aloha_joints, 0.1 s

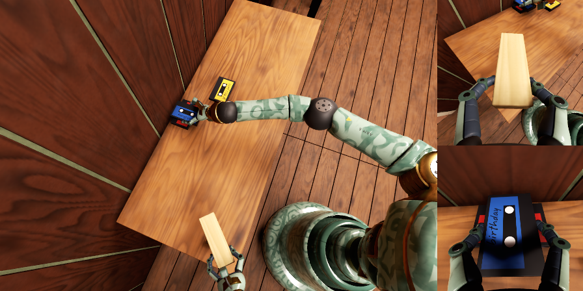R joints 90 26 -91 47 52 -30 133, 701 -201 21, 83 1 -56, 1 -100 0, 58, tips 0 -35 97, 0 34 97. L joints 104 75 -86 126 -92 45 -81, 438 153 138, 54 -54 -64, -70 -71 0, 33, tips 0 25 96, 0 -19 96. Torso joints 204. Camera 448 114 730, 15 -32 -93, -93 -38 -2
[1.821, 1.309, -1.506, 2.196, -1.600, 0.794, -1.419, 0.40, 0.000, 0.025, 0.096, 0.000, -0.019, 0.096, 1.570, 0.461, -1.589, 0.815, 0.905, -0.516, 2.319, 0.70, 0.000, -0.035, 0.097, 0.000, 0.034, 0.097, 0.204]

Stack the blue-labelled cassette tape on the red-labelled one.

[1.821, 1.310, -1.505, 2.196, -1.600, 0.794, -1.419, 0.23, 0.000, -0.005, 0.083, 0.000, 0.020, 0.071, 1.570, 0.461, -1.589, 0.816, 0.905, -0.516, 2.319, 0.72, 0.000, -0.037, 0.097, 0.000, 0.036, 0.097, 0.204]
